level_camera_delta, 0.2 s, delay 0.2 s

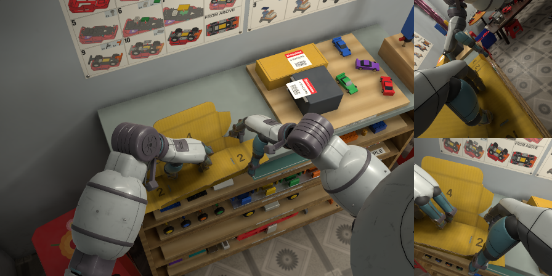R 102 1035 651, -35 93 -9, -37 -5 93, 92, tips 21 -4 155, 29 115 156, 6 103 154. L -52 1040 595, -4 99 14, -93 1 -37, 56, tips 21 -20 154, 30 -96 155, 6 -96 154. Base. Camera 1863, 0 83 56, 100 0 0

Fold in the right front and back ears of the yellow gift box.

R498502500501500501467t500520503i500482500m500492499 L501510500499500501499t502498499i500497501m500500500 B500500500
